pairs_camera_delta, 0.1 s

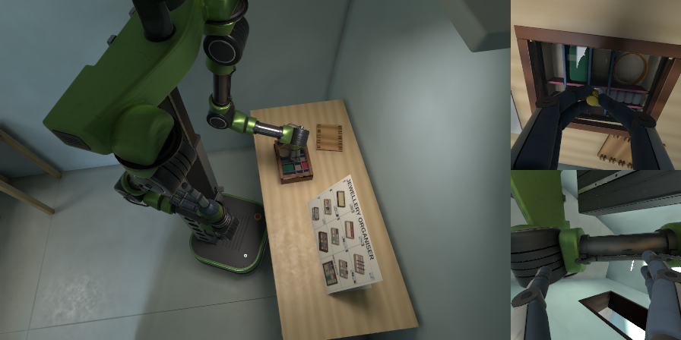R -220 55 844, -73 -56 -39, -55 14 83, 126, tips 0 -75 146, 12 74 147, -12 74 147. L 190 -80 1494, 6 53 85, -13 -84 53, 6, tips 0 10 144, 12 -13 146, -12 -12 146. Base. Camera 2184, -4 -46 -88

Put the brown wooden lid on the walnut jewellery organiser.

R: position x=+0 y=+0 z=+0 | L: position x=-1 y=+3 z=+7 rotation rx=+0.0 ry=-0.6 rz=-0.2 grip=-6 thumb thumb_x=+0 thumb_y=-27 thumb_z=-16 index index_x=+0 index_y=+25 index_z=-12 middle middle_x=+0 middle_y=+23 middle_z=-12 | base forward=+0 left=+0 turn_left=+0.0
